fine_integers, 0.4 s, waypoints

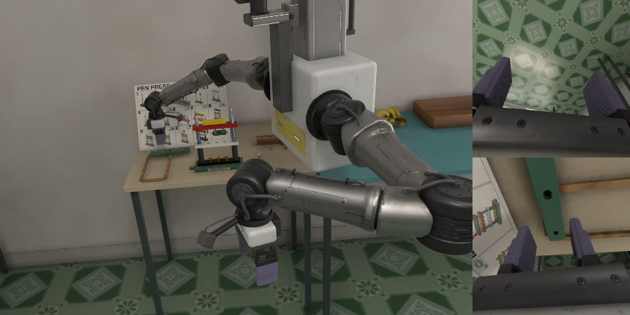R 379 -746 841, -1 0 -100, 18 98 0, 45. L 340 420 1049, 0 0 -100, 0 -100 0, 94. Base. Camera 545 1091 1628, -23 -86 -45, -95 30 -8
37856,-74650,84145,-2798,-31215,28,4531,34016,41958,104865,31414,6,0,9400,0,0,0

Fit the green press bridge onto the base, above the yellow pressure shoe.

37841,-74706,77650,-2785,-31268,-32,4531,34022,41965,104873,31415,9,1,9400,-5,-1,2
